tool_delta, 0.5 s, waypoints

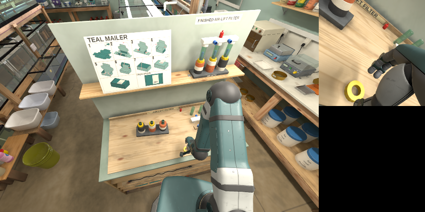R 196 853 351, -1 100 0, 5 0 100, 55, tips 15 12 124, 21 81 125, 5 82 125. Base. Head 14 49. Camera 1808, 0 76 65, 100 0 0

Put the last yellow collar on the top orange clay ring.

R499505550500499499499t500500500i500500500m500500500
